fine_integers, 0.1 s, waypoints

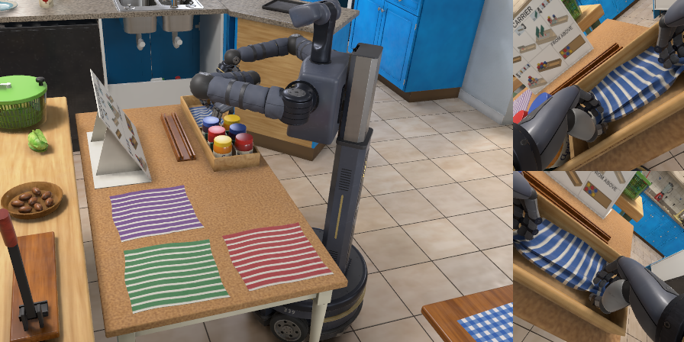R 546 -175 34, -6 7 -100, 75 66 0, 21, tips 15 29 124, 21 64 125, 4 65 125, -12 65 121, -27 66 109. L 432 -33 34, 5 -6 -100, -81 -58 -1, 20, tips 15 -29 124, 21 -65 125, 4 -64 125, -12 -65 122, -27 -66 109. Base. Camera -332 1830 1035, 26 -81 -52, -94 -34 5
54576,-17455,3431,-12571,-27933,-581,2063,1496,2890,12424,2103,6443,12538,437,6462,12539,-1246,6503,12142,-2716,6648,10949,43219,-3348,3389,27640,-14174,1198,1998,1514,-2943,12443,2109,-6451,12525,432,-6430,12547,-1241,-6462,12161,-2748,-6628,10944,0,0,0

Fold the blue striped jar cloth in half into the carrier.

54591,-17468,4012,-12793,-27891,-603,2145,1489,2885,12425,2103,6543,12538,439,6482,12547,-1246,6603,12143,-2709,6661,10948,43234,-3361,3974,27642,-14175,1199,2143,1506,-2929,12445,2135,-6477,12543,435,-6438,12545,-1240,-6519,12189,-2748,-6828,10944,1,0,1
